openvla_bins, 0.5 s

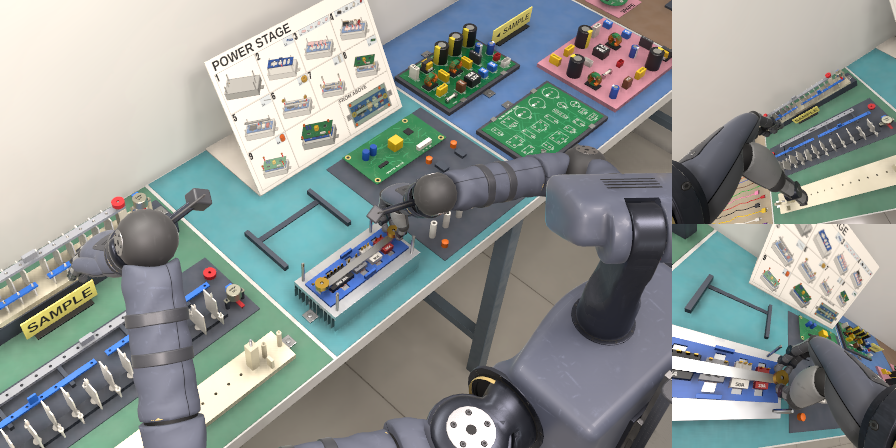R 110 12 1661, -1 66 75, -39 -69 61, 14, tips 10 33 123, 26 60 125, 7 64 125, -10 42 56, -22 42 51. L -296 88 1223, -1 66 75, 77 48 -41, 96, tips 15 12 123, 21 -106 124, 4 -106 125, -13 -107 122, -28 -104 102. Base. Camera 1333, 1 -66 -75

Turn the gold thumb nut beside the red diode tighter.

128 128 128 128 143 146 1 130 128 127 128 127 127 128 128 128 128 128 128 128 128 128 128 128 128 128 128 128 255 128 128 128 128 128 128 128 128 128 128 128 128 128 128 128 128 128 128
